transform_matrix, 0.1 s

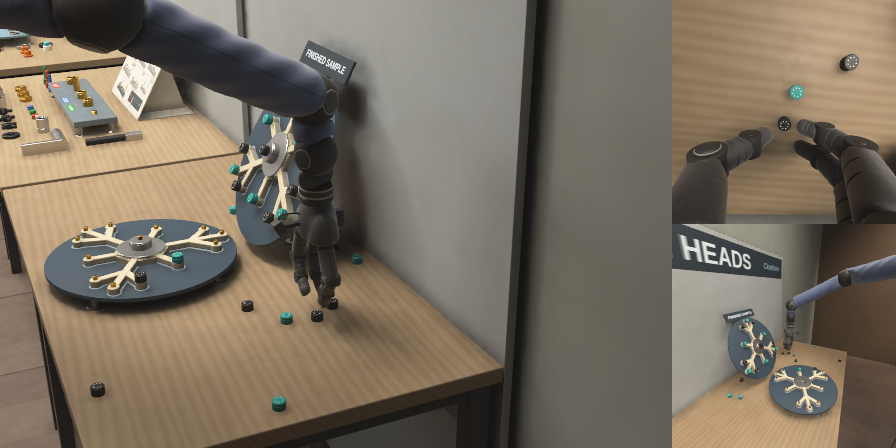R 580 -842 64, 2 3 -100, 49 87 4, 30, tips 0 -27 177, 15 26 178, -15 25 178. Base. Camera -594 -1781 822, 73 56 -39, 60 -80 -2
matrix: -0.872 0.490 0.020 0.580 0.490 0.871 0.031 -0.842 -0.003 0.037 -0.999 0.064; gripper: 0.030; thumb: 0.000 -0.027 0.177; index: 0.015 0.026 0.178; middle: -0.015 0.025 0.178
base: 0.000 0.000 0.000

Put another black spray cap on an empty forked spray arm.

matrix: -0.872 0.490 0.021 0.580 0.490 0.871 0.031 -0.841 -0.003 0.037 -0.999 0.056; index: 0.015 0.025 0.178; middle: -0.015 0.025 0.177
